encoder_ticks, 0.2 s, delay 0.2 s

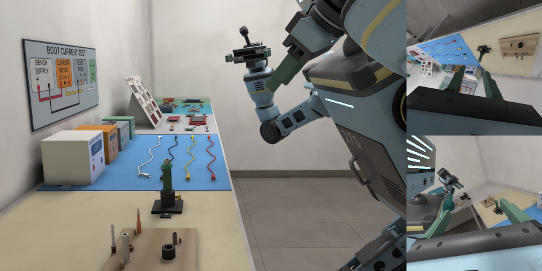R joints 64 46 30 125 -54 84 -5, 365 -286 357, 27 96 -8, 95 -28 -12, 110. L joints 111 65 -26 136 110 -91 -137, 371 214 306, 44 -51 -74, 60 78 -19, 42. Torso joints 328. Camera 513 830 336, -1 -98 -21, -100 1 0
2772,2569,2386,3470,1434,3000,1988,110,3315,2784,1754,3600,3296,1013,484,42,328

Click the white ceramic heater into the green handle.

2771,2568,2386,3470,1434,3001,1987,110,3267,2782,1644,3496,3156,1057,863,32,328
